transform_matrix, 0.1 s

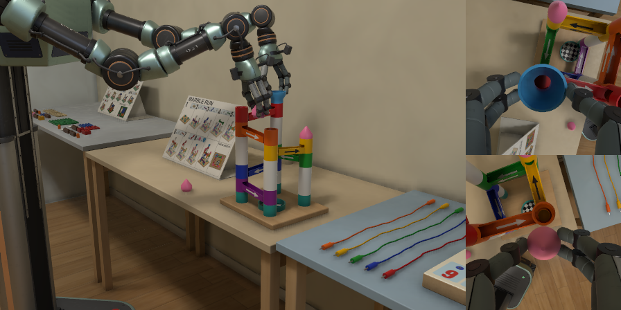R 687 -70 341, 25 15 -96, 50 -87 0, 32, tips 0 -26 146, 12 24 147, -12 23 146. L 732 146 364, 20 -15 -97, -61 -79 0, 50, tips 0 33 145, 12 -34 146, -12 -33 146. Base. Camera 771 -1382 566, -11 96 -26, 99 12 -1
right matrix: 0.828 0.500 0.253 0.687 0.477 -0.866 0.148 -0.070 0.294 -0.002 -0.956 0.341; gripper: 0.032; thumb: 0.000 -0.026 0.146; index: 0.012 0.024 0.147; middle: -0.012 0.023 0.146
left matrix: 0.769 -0.608 0.198 0.732 -0.589 -0.794 -0.149 0.146 0.248 -0.002 -0.969 0.364; gripper: 0.050; thumb: 0.000 0.033 0.145; index: 0.012 -0.034 0.146; middle: -0.012 -0.033 0.146
base: 0.000 0.000 0.000

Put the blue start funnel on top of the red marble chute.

right matrix: 0.828 0.500 0.253 0.687 0.477 -0.866 0.148 -0.070 0.293 -0.002 -0.956 0.341; gripper: 0.017; thumb: 0.000 -0.012 0.142; index: 0.012 0.014 0.144; middle: -0.012 0.013 0.142
left matrix: 0.769 -0.608 0.198 0.731 -0.589 -0.794 -0.149 0.147 0.248 -0.002 -0.969 0.363; gripper: 0.035; thumb: 0.000 0.021 0.142; index: 0.012 -0.023 0.144; middle: -0.012 -0.023 0.145
